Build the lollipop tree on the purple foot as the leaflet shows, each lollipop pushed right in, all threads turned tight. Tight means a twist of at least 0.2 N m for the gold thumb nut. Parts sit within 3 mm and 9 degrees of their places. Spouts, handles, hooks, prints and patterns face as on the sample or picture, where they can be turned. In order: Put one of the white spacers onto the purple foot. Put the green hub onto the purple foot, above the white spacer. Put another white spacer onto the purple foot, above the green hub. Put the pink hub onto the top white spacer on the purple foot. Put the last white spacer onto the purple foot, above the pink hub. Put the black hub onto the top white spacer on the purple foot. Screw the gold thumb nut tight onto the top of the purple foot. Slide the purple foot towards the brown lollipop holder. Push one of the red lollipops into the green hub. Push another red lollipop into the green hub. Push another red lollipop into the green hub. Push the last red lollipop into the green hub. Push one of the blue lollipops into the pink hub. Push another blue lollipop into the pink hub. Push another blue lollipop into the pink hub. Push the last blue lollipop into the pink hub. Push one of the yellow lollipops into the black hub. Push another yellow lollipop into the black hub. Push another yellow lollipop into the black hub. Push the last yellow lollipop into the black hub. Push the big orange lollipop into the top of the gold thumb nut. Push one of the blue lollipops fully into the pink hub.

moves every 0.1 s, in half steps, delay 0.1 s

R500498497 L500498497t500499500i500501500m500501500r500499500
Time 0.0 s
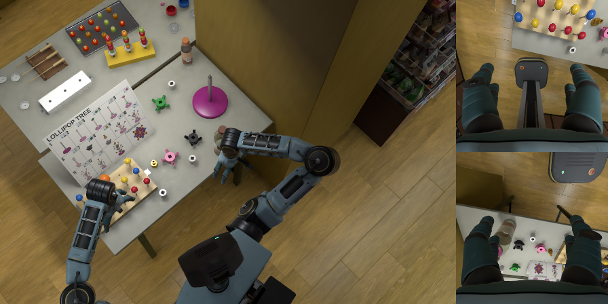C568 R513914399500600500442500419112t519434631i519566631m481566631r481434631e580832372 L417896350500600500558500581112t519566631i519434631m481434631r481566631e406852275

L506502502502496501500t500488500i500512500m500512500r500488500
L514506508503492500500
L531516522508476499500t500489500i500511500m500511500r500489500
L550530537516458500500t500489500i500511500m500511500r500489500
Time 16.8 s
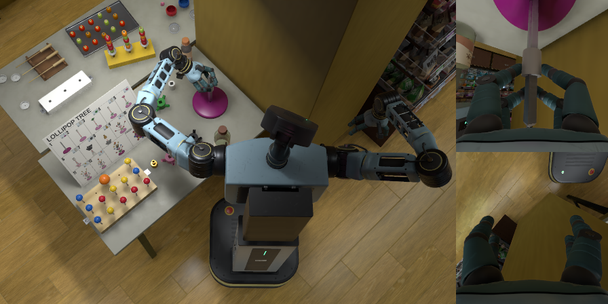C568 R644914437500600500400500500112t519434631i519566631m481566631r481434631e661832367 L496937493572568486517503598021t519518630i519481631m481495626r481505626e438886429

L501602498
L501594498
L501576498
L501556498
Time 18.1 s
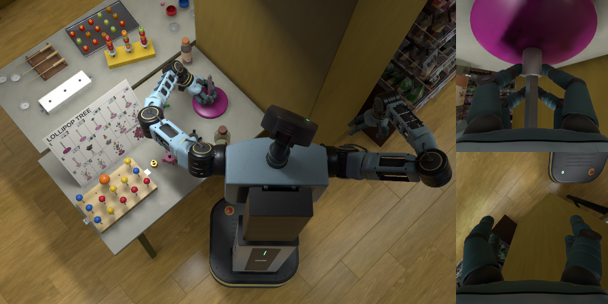C568 R645914437500600500400500500112t519434631i519566631m481566631r481434631e661832367 L495958493571569485519502598021t519519630i519481631m481495626r481505626e443894431

L477500449497530500500t500467484i500543466
L472500442497532500500t500464483i500540468
L468500440497532500500t500462480i500539470
L468500437496532502500
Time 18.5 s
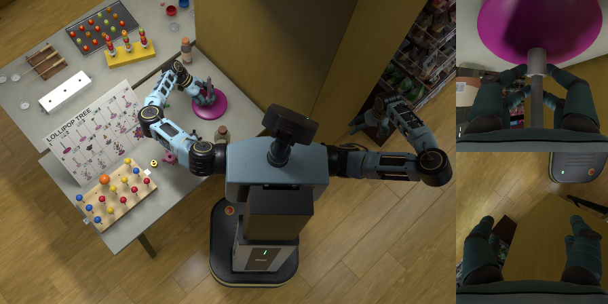C568 R645914437500600500400500500112t519434631i519566631m481566631r481434631e661832367 L493958489569568476533500595021t518526632i519488629m481495626r481505626e442893430

L465500437496532502500
L466500440496532502500
L469500445496530502500
L473500453496526502500
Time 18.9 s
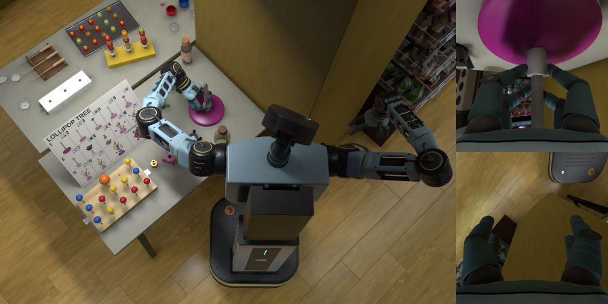C568 R645914437500600500400500500112t519434631i519566631m481566631r481434631e661832366 L490958481564568466547500588021t518526632i519488629m481496626r481505626e440893429

L478500463
hold
L488500480496506502500
hold
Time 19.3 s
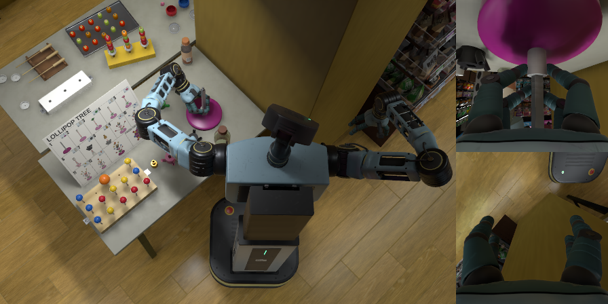C568 R645914437500600500400500500112t519434631i519566631m481566631r481434631e661832367 L487958476560568459556500583021t519526632i519488629m481496626r481505626e440892428

hold
hold
hold
hold
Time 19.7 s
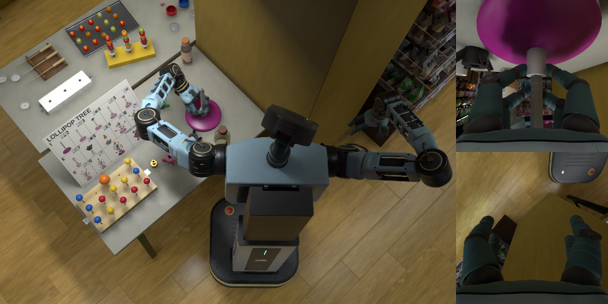C568 R645914437500600500400500500112t519434631i519566631m481566631r481434631e661832367 L487958475560568458557500582021t518525631i519487630m481496626r481505626e440892428

hold
L495500493
hold
hold
